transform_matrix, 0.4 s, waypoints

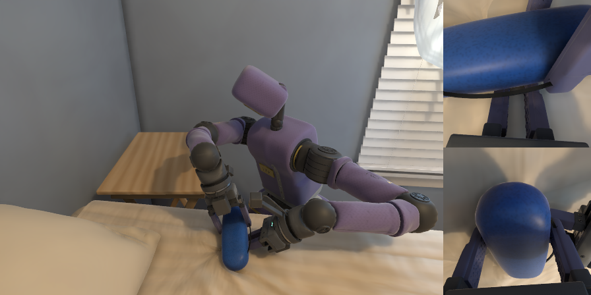R 435 143 739, -17 36 -92, -70 61 37, 58. L 428 183 709, 45 -63 -63, -82 -58 -1, 14. Camera 747 488 1172, -56 -70 -45, -78 63 0
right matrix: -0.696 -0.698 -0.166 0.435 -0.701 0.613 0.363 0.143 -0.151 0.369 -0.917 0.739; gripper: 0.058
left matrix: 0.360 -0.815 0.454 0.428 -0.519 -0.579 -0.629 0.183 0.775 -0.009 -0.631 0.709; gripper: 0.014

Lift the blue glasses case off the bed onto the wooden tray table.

right matrix: -0.698 -0.696 -0.171 0.433 -0.701 0.615 0.361 0.143 -0.146 0.372 -0.917 0.740; gripper: 0.049
left matrix: 0.356 -0.816 0.456 0.429 -0.516 -0.578 -0.632 0.181 0.779 -0.010 -0.627 0.708
